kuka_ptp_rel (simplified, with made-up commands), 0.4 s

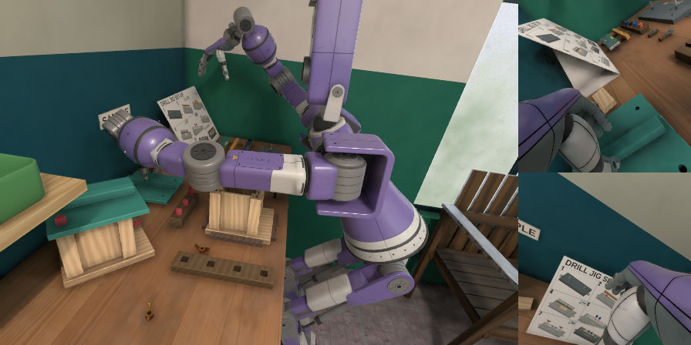R joints 152 54 -69 90 -103 109 -135, 527 -303 365, 0 0 -100, 97 -26 0, 96, tips 15 -12 123, 21 106 124, 4 106 125, -13 107 122. L joints 119 8 -71 38 105 -78 -62, 655 -2 67, 0 0 -100, -3 100 0, 37, tips 15 -21 124, 24 -73 125, 7 -73 125, -10 -40 66. Torso joints 309. Base. Camera 235 760 516, 6 -89 -45, -99 -12 11

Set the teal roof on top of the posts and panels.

R: PTP_REL {A1 -0.65, A2 0.44, A3 -0.12, A4 0.70, A5 0.02, A6 -0.43, A7 0.32}
L: PTP_REL {A1 -1.85, A2 -0.28, A3 -2.53, A4 -1.12, A5 1.71, A6 2.48, A7 -2.14}
L: GRIP(28.1)
L: SET_thumb({thumb_x -0.1, thumb_y -4.1, thumb_z 0.0})
L: SET_index({index_x 0.0, index_y 4.0, index_z 0.0})
L: SET_middle({middle_x 0.0, middle_y 6.3, middle_z 0.1})
SET_torso({t1 4.4})
